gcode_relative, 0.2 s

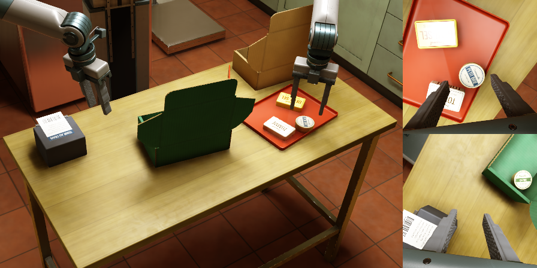R 550 -255 169, 0 17 -98, 87 48 9, 50. L 678 379 87, 0 0 -100, 65 76 0, 80. Base. Camera 1762 -540 1148, -67 34 -66, 41 91 6

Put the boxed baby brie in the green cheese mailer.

T2 G91 G1 X4.3 Y1.7 Z-26.2 A0.0 B0.0 C0.0 S76.8
